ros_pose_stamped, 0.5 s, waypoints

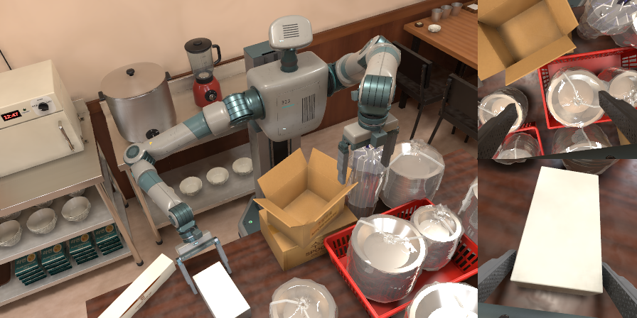R 503 -555 30, 61 10 -79, 16 -99 0, 128. L 643 -83 485, 0 0 -100, 0 100 0, 128. Camera 1239 -609 1272, -70 21 -69, 38 92 -11
right_pose: {position: {x: 0.5027, y: -0.5547, z: 0.0300}, orientation: {x: -0.942, y: -0.075, z: -0.325, w: 0.025}}
right_gripper: {position: 0.1280}
left_pose: {position: {x: 0.6434, y: -0.0832, z: 0.4850}, orientation: {x: 0.000, y: -1.000, z: -0.001, w: 0.001}}
left_gripper: {position: 0.1280}

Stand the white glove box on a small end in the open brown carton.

right_pose: {position: {x: 0.5034, y: -0.5545, z: 0.0271}, orientation: {x: -0.942, y: -0.075, z: -0.326, w: 0.025}}
right_gripper: {position: 0.0880}
left_pose: {position: {x: 0.6431, y: -0.0830, z: 0.4850}, orientation: {x: 0.001, y: -1.000, z: 0.000, w: 0.001}}
